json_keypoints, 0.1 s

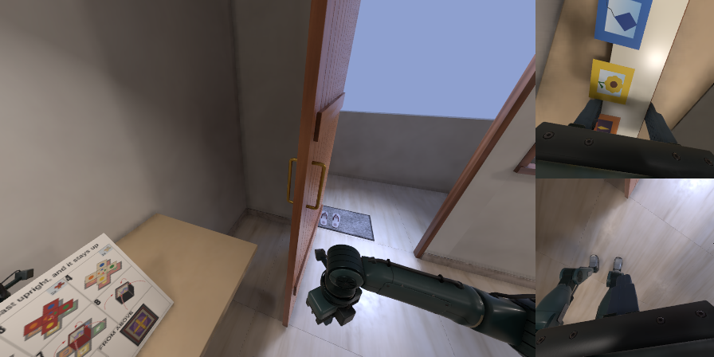R 320 -166 912, 0 -1 -100, 33 -95 1, 0. L 372 630 828, 0 -1 -100, -12 -99 1, 60. Base. Camera 120 -6 1433, 86 -6 -50, -7 -100 0
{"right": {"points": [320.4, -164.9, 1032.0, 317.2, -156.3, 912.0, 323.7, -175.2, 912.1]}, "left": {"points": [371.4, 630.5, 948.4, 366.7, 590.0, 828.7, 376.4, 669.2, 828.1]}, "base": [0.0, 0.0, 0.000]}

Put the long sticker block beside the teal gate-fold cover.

{"right": {"points": [320.3, -165.0, 1032.1, 317.1, -156.4, 912.1, 323.6, -175.3, 912.2]}, "left": {"points": [369.3, 630.5, 969.9, 365.5, 594.6, 850.2, 373.9, 664.5, 849.7]}}
